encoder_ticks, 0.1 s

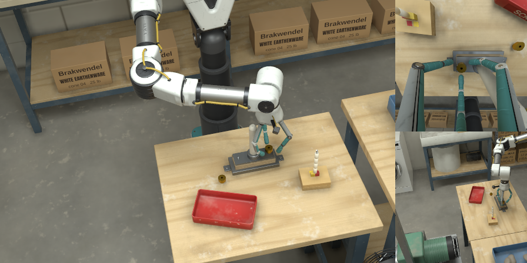R joints 76 18 -86 84 -104 88 10, 508 42 64, 0 0 -100, -57 -82 0, 46, tips 0 -30 200, 25 15 199, -25 15 200. Torso joints 433. Camera 1693 -391 1519, -67 12 -73, 26 96 -8
2908,2258,1069,3000,863,3045,2160,46,0,-30,200,25,15,199,-25,15,200,433

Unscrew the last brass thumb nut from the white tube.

2908,2258,1069,3000,864,3045,2154,44,0,-27,200,23,13,199,-23,13,200,433
